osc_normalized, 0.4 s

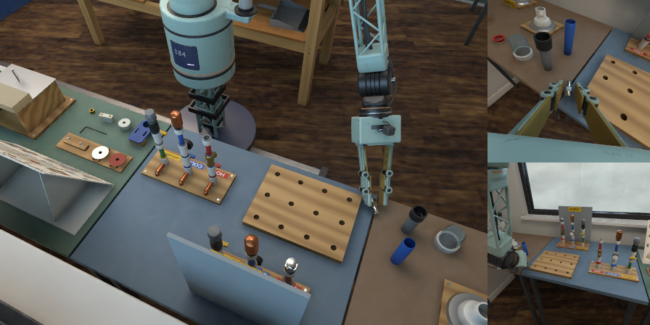R 494 872 41, 62 33 -71, 47 -88 -1, 32. Base. Camera 1170 773 977, -54 -27 -80, -42 91 -2

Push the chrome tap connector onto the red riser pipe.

[0.010, 0.000, -0.056, 0.000, 0.000, 0.000, 0.64, 0.000, 0.000, 0.000]
